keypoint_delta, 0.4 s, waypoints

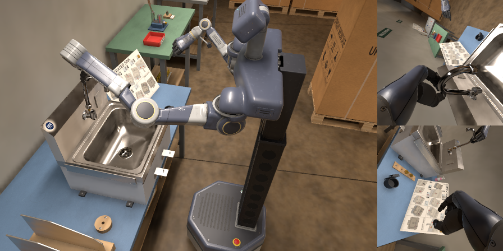R -57 855 1511, -48 82 31, -65 -10 -75, 12, tips 15 28 124, 15 67 126, 7 43 74, -10 40 66, -22 39 60. L -413 664 967, -41 90 12, -23 3 -97, 7, tips 15 -35 124, 24 -58 126, 6 -56 125, -10 -43 56, -22 -42 51. Base. Camera 1927, 1 69 72, 100 -2 0

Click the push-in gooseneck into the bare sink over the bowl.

R500500500t500500500i500499500m500500500r500500499l500500500 L495500496510504514507503501t500483494i497513495m499508496r500500500l500500500 B500500500
